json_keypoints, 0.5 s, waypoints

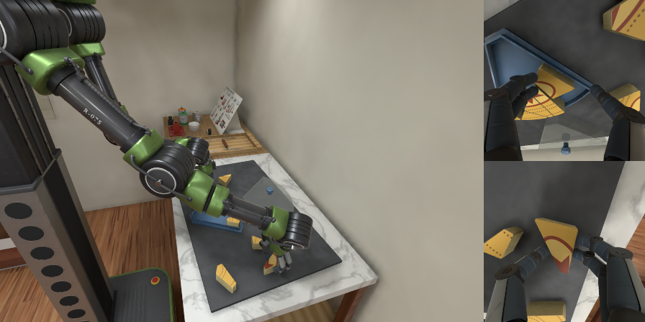R 603 -383 922, 12 5 -99, 35 -94 0, 36, tips 0 -30 146, 12 27 147, -12 18 147. L 470 6 959, 12 -7 -99, 36 93 -2, 80, tips 0 49 145, 12 -48 146, -12 -48 146. Base. Camera 323 -819 1585, 28 82 -50, 95 -31 4
{"right": {"points": [588.6, -388.7, 1041.3, 593.5, -356.8, 922.5, 613.0, -408.8, 922.3], "thumb": [0.0, -30.4, 145.6], "index": [11.5, 26.6, 146.6], "middle": [-11.5, 17.9, 147.2]}, "left": {"points": [456.1, 14.6, 1077.4, 488.2, 52.6, 957.3, 452.1, -40.7, 959.7], "thumb": [0.0, 49.3, 145.1], "index": [11.5, -47.7, 146.4], "middle": [-11.5, -48.0, 146.2]}, "base": [0.0, 0.0, 0.000]}

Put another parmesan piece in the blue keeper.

{"right": {"points": [588.4, -388.4, 1041.3, 596.5, -365.2, 922.4, 609.5, -399.9, 922.3], "thumb": [0.0, -19.5, 142.9], "index": [11.5, 18.1, 144.2], "middle": [-11.5, 11.8, 144.2]}, "left": {"points": [418.8, 76.0, 1079.5, 441.2, 93.4, 952.5, 495.4, 18.2, 991.6], "thumb": [0.0, 49.5, 145.1], "index": [11.5, -47.5, 146.3], "middle": [-11.5, -48.4, 146.2]}, "base": [0.0, -0.1, 0.000]}
